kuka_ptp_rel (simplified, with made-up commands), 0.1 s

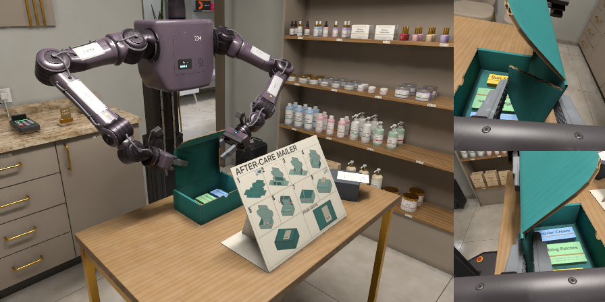R joints 42 83 -85 105 -26 46 26, 343 -215 971, 2 91 -42, 100 -3 0, 8. L joints 55 45 -97 106 -17 15 49, 361 -67 970, -6 -91 -42, -100 3 9, 55. Torso joints 851. Base. Camera 1289 -892 1454, -68 64 -36, 69 73 0

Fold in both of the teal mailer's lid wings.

R: GRIP(0.0)
L: PTP_REL {A1 -0.01, A2 0.00, A3 -0.09, A4 0.63, A5 -0.03, A6 -0.99, A7 -0.15}
L: GRIP(18.2)
